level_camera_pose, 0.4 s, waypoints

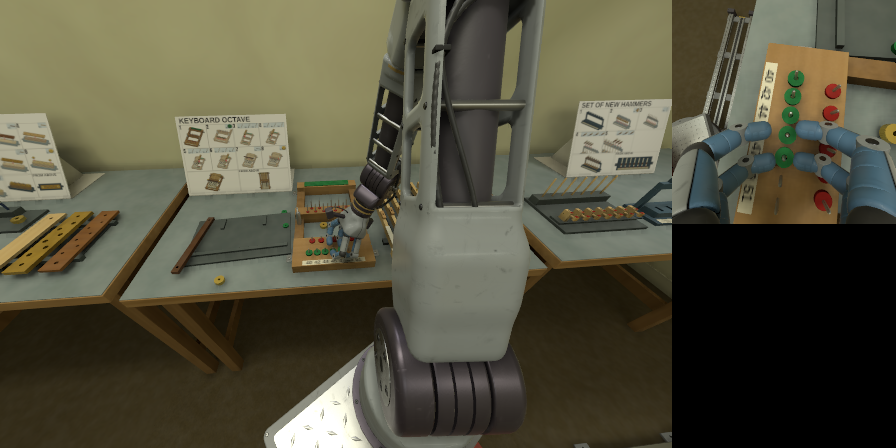R -2 503 433, -43 89 -12, -26 1 97, 23, tips 18 -19 131, 18 19 131, -18 17 129, -18 -17 129. Base. Head -35 43. Camera 542, 0 68 74, 100 0 0
R500626358457589488474501597023t500500500i500500500m500500500r500500500 B500500500 E500500

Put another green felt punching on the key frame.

R500626358457589488474501597027t500498500i500502500m500506501r500496501
